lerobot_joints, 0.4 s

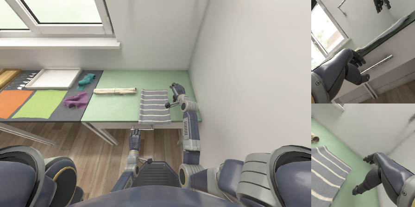R joints -51 14 53 94 8 -38 -21, 592 -122 930, 49 9 -87, 86 15 50, 96, tips 15 -12 123, 21 103 125, 4 106 126, -12 107 122, -28 104 102. L joints 9 -27 -18 68 12 44 -16, 365 119 741, 73 0 -68, -68 0 -73, 36, tips 15 -21 124, 21 -72 125, 4 -72 125, -13 -72 122, -28 -74 109. Torso joints 645. Base. Head 0 54. Camera 105 0 1496, 58 0 -81, 0 -100 0
{"right_j1.pos": -51.1, "right_j2.pos": 14.3, "right_j3.pos": 52.7, "right_j4.pos": 93.6, "right_j5.pos": 8.3, "right_j6.pos": -37.5, "right_j7.pos": -21.2, "right_grip.pos": 100, "right_thumb_x.pos": 15.1, "right_thumb_y.pos": -11.8, "right_thumb_z.pos": 123.0, "right_index_x.pos": 20.7, "right_index_y.pos": 103.5, "right_index_z.pos": 124.9, "right_middle_x.pos": 4.0, "right_middle_y.pos": 106.4, "right_middle_z.pos": 125.6, "right_ring_x.pos": -12.3, "right_ring_y.pos": 106.7, "right_ring_z.pos": 121.8, "right_little_x.pos": -27.9, "right_little_y.pos": 104.2, "right_little_z.pos": 102.2, "left_j1.pos": 9.0, "left_j2.pos": -27.4, "left_j3.pos": -18.3, "left_j4.pos": 68.2, "left_j5.pos": 11.6, "left_j6.pos": 43.5, "left_j7.pos": -15.8, "left_grip.pos": 38, "left_thumb_x.pos": 15.0, "left_thumb_y.pos": -20.6, "left_thumb_z.pos": 124.4, "left_index_x.pos": 21.0, "left_index_y.pos": -71.8, "left_index_z.pos": 125.4, "left_middle_x.pos": 3.9, "left_middle_y.pos": -72.0, "left_middle_z.pos": 125.1, "left_ring_x.pos": -12.5, "left_ring_y.pos": -72.3, "left_ring_z.pos": 121.5, "left_little_x.pos": -28.0, "left_little_y.pos": -74.4, "left_little_z.pos": 109.3, "t1.pos": 645.1, "forward.pos": 0.0, "left.pos": 0.0, "turn_left.pos": 0.0, "pan.pos": 0.0, "tilt.pos": 54.3}

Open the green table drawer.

{"right_j1.pos": -51.1, "right_j2.pos": 14.2, "right_j3.pos": 52.7, "right_j4.pos": 93.7, "right_j5.pos": 8.3, "right_j6.pos": -37.5, "right_j7.pos": -21.1, "right_grip.pos": 100, "right_thumb_x.pos": 15.2, "right_thumb_y.pos": -12.0, "right_thumb_z.pos": 122.9, "right_index_x.pos": 20.3, "right_index_y.pos": 105.6, "right_index_z.pos": 123.9, "right_middle_x.pos": 4.2, "right_middle_y.pos": 106.6, "right_middle_z.pos": 125.7, "right_ring_x.pos": -12.2, "right_ring_y.pos": 106.9, "right_ring_z.pos": 121.7, "right_little_x.pos": -27.8, "right_little_y.pos": 104.0, "right_little_z.pos": 102.0, "left_j1.pos": 10.3, "left_j2.pos": -21.4, "left_j3.pos": -20.6, "left_j4.pos": 57.7, "left_j5.pos": 12.4, "left_j6.pos": 49.6, "left_j7.pos": -14.6, "left_grip.pos": 31, "left_thumb_x.pos": 15.1, "left_thumb_y.pos": -23.2, "left_thumb_z.pos": 124.9, "left_index_x.pos": 21.0, "left_index_y.pos": -70.7, "left_index_z.pos": 124.9, "left_middle_x.pos": 3.9, "left_middle_y.pos": -69.6, "left_middle_z.pos": 125.1, "left_ring_x.pos": -12.6, "left_ring_y.pos": -70.9, "left_ring_z.pos": 121.6, "left_little_x.pos": -27.9, "left_little_y.pos": -73.9, "left_little_z.pos": 109.3, "t1.pos": 645.2, "forward.pos": 0.0, "left.pos": 0.1, "turn_left.pos": 0.0, "pan.pos": 0.0, "tilt.pos": 54.3}
